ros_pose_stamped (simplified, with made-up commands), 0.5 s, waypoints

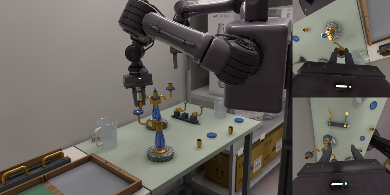R 441 -363 316, -1 0 -100, -99 14 1, 62. L 492 9 242, -3 0 -100, 73 68 -2, 22. Base. Camera -75 1038 638, 44 -85 -30, -89 -44 -6
right_pose: {position: {x: 0.4409, y: -0.3633, z: 0.3156}, orientation: {x: 0.655, y: -0.755, z: -0.001, w: 0.003}}
right_gripper: {position: 0.0619}
left_pose: {position: {x: 0.4916, y: 0.0089, z: 0.2424}, orientation: {x: -0.400, y: -0.916, z: 0.007, w: 0.014}}
left_gripper: {position: 0.0217}
base: {forward: 0.0000, left: 0.0000, turn_left: 0.000}

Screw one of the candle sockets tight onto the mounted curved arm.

right_pose: {position: {x: 0.4413, y: -0.3630, z: 0.3158}, orientation: {x: 0.655, y: -0.755, z: -0.001, w: 0.003}}
left_pose: {position: {x: 0.5173, y: -0.0148, z: 0.2322}, orientation: {x: -0.279, y: -0.960, z: 0.006, w: 0.012}}
left_gripper: {position: 0.0160}
